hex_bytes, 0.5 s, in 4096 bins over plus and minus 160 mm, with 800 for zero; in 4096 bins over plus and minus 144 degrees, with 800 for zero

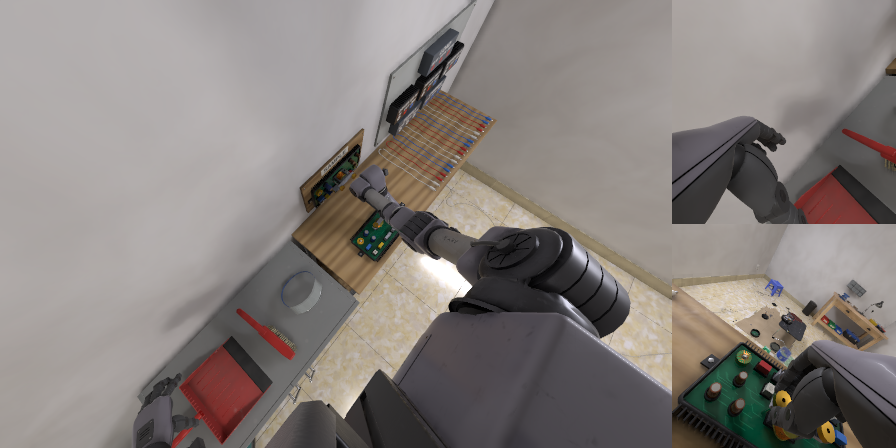R 225 906 407, 0 100 0, 75 0 -66, 16, tips 14 29 124, 22 59 125, 5 62 126, -12 43 56, -28 40 50. L -385 691 -212, -9 100 -1, 63 5 -78, 96, tips 15 12 123, 26 -105 124, 5 -106 125, -16 -106 122, -40 -102 103. Base. Camera 1805, 0 93 36, 100 0 0

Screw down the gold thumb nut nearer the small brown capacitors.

8047FD7F47FE8017D3F7D7E174883480C875823800859825800800800800800800800800800800800800000800800800800800800800800800800800800800800800800800800
